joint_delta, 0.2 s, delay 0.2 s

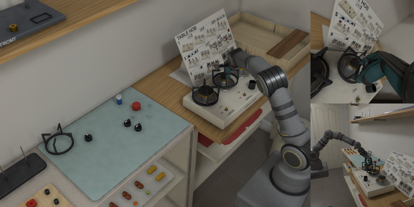R joints 5 35 -30 84 -2 29 30, 551 -292 161, 3 -4 -100, 60 -80 5, 20, tips 15 19 104, 18 65 106, 4 37 100. Torso joints 584. Base. Camera -125 882 1159, 53 -53 -66, -72 -69 -3

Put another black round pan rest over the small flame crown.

R516523509493508481495485t503524493i499477494m500501500 B500500500
